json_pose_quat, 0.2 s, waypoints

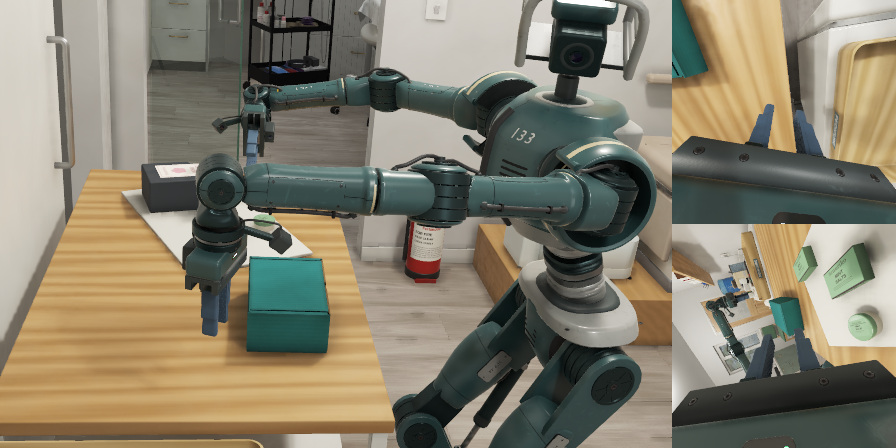R 543 -348 1022, 14 93 -34, -5 -34 -94, 28. L 648 324 1027, 1 -2 -100, 41 91 -1, 28. Base. Camera 705 1353 1639, -19 -89 -40, -98 17 8
{"right": {"position": [0.543, -0.348, 1.022], "rotation": [0.572, -0.817, 0.061, -0.041], "gripper": 0.028}, "left": {"position": [0.648, 0.324, 1.027], "rotation": [0.007, 0.209, 0.978, -0.009], "gripper": 0.028}, "base": [0.000, 0.000, 0.000]}

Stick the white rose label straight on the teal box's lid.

{"right": {"position": [0.543, -0.349, 1.022]}, "left": {"rotation": [0.007, 0.209, 0.978, -0.008]}, "base": [-0.002, -0.028, 0.023]}
